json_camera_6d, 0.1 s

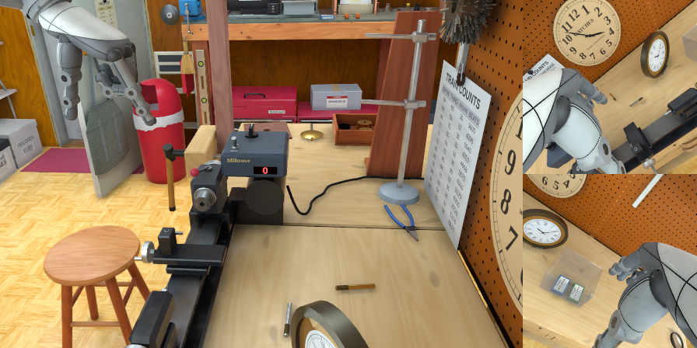R -236 99 182, 2 89 45, 99 5 -16, 104, tips 9 -10 133, 25 112 135, 7 113 135, -11 113 131. L -211 -82 592, 2 89 45, -99 -5 15, 73, tips 9 10 133, 17 -111 135, 7 -47 80, -11 -44 71. Camera 1328, -3 -89 -45
{"right": {"position": [-0.236, 0.099, 0.182], "rotation": [0.164, -0.450, 0.878, 0.986, 0.053, -0.157], "gripper": 0.104, "thumb": [0.009, -0.010, 0.133], "index": [0.025, 0.112, 0.135], "middle": [0.007, 0.113, 0.135], "ring": [-0.011, 0.113, 0.131]}, "left": {"position": [-0.211, -0.082, 0.592], "rotation": [-0.161, 0.450, -0.878, -0.987, -0.053, 0.154], "gripper": 0.073, "thumb": [0.009, 0.010, 0.133], "index": [0.017, -0.111, 0.135], "middle": [0.007, -0.047, 0.080], "ring": [-0.011, -0.044, 0.071]}}

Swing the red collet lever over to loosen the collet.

{"right": {"position": [-0.236, 0.099, 0.182], "rotation": [0.163, -0.450, 0.878, 0.986, 0.052, -0.157], "gripper": 0.104, "thumb": [0.009, -0.010, 0.133], "index": [0.025, 0.112, 0.135], "middle": [0.007, 0.113, 0.135], "ring": [-0.011, 0.113, 0.131]}, "left": {"position": [-0.206, -0.079, 0.619], "rotation": [-0.128, 0.468, -0.874, -0.992, -0.050, 0.118], "gripper": 0.073, "thumb": [0.009, 0.010, 0.133], "index": [0.017, -0.113, 0.135], "middle": [0.007, -0.047, 0.080], "ring": [-0.011, -0.044, 0.071]}}
